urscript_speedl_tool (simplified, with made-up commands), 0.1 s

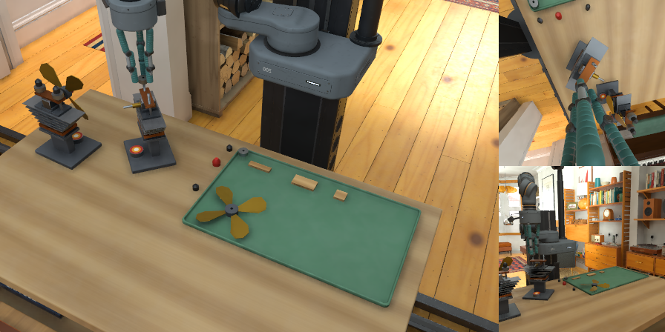R -238 672 1063, 1 100 0, 3 0 -100, 25. Base. Camera 899, 2 67 74, 100 -3 0

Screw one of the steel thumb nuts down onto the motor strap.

speedl(in_tool([0.000, 0.001, 0.028, 0.00, 0.00, 0.00]), a=5)
rq_move(217)
set_base([0.000, 0.000, 0.00])
